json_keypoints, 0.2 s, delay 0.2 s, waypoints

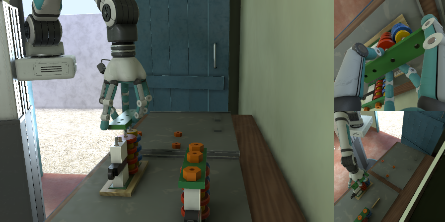R 303 -567 177, 1 0 -100, 92 -39 0, 42, tips 0 -30 146, 90 -29 145, 17 23 146, -17 23 145, -90 -29 145. Base. Camera 213 -1340 358, 24 95 -22, 97 -25 -3
{"arm": {"points": [302.3, -567.3, 297.0, 274.6, -554.9, 176.9, 331.5, -579.0, 177.2], "thumb": [0.0, -29.7, 146.1], "index": [90.2, -29.5, 144.7], "middle": [16.7, 23.0, 145.7], "ring": [-16.7, 23.2, 145.4], "little": [-89.7, -29.0, 145.1]}, "base": [0.0, 0.0, 0.000]}

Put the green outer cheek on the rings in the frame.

{"arm": {"points": [293.0, -576.8, 291.0, 271.8, -568.0, 170.9, 314.9, -586.3, 171.1], "thumb": [0.0, -17.0, 140.4], "index": [88.9, -28.9, 145.4], "middle": [17.1, 12.7, 142.3], "ring": [-17.7, 14.2, 142.4], "little": [-89.8, -29.2, 145.0]}, "base": [-0.3, 0.8, 0.000]}
